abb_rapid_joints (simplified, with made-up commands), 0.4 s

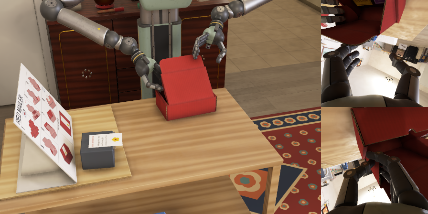R joints 62 62 -102 124 5 -34 1, 538 -115 105, 69 48 -54, -39 88 28, 0, tips 0 -7 143, 23 -9 139, 0 11 147, -23 8 146. L joints 72 61 -102 138 0 -50 9, 522 81 213, 77 -44 -46, 36 90 -27, 74, tips 0 46 145, 23 -45 146, 0 -45 147, -23 -45 146. Torso joints 730. Base. Camera 2075 -400 934, -85 15 -51, 19 98 -2
T_ROB_R: MoveAbsJ [61.7,61.6,-102.0,124.1,4.5,-33.7,0.9], v10, fine, tool0;
T_ROB_R: g_MoveTo 0.3;
T_ROB_R: Set_thumb [0.0,-7.4,143.3];
T_ROB_R: Set_index [23.0,-9.4,139.2];
T_ROB_R: Set_middle [0.0,10.7,147.5];
T_ROB_R: Set_ring [-23.0,7.5,146.4];
T_ROB_L: MoveAbsJ [72.4,61.0,-102.0,137.8,0.4,-49.8,8.7], v10, fine, tool0;
T_ROB_L: g_MoveTo 73.8;
T_ROB_L: Set_thumb [0.0,46.5,144.9];
T_ROB_L: Set_index [23.0,-45.2,146.5];
T_ROB_L: Set_middle [0.0,-45.1,146.6];
T_ROB_L: Set_ring [-23.0,-44.7,146.3];
Set_torso [730.4];
Set_base [0.0,0.0,0.0];

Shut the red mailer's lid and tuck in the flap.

T_ROB_R: MoveAbsJ [61.7,61.4,-102.0,123.9,4.3,-33.6,1.1], v10, fine, tool0;
T_ROB_R: g_MoveTo 21.5;
T_ROB_R: Set_thumb [0.0,-22.5,144.3];
T_ROB_R: Set_index [23.0,11.1,144.2];
T_ROB_R: Set_middle [0.0,20.0,145.8];
T_ROB_R: Set_ring [-23.0,19.1,145.8];
T_ROB_L: g_MoveTo 74.6;
T_ROB_L: Set_thumb [0.0,46.9,144.9];
T_ROB_L: Set_middle [0.0,-45.2,146.5];
T_ROB_L: Set_ring [-23.0,-45.1,146.3];
Set_base [0.1,0.1,0.0];
